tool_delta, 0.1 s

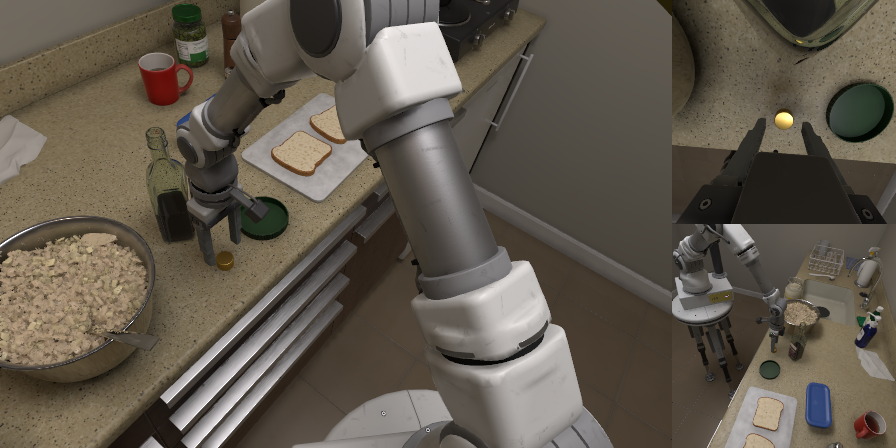R -127 660 478, 0 100 0, 60 0 80, 50. Camera 709, 8 77 64, 99 -11 0

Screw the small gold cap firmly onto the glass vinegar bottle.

R500500501
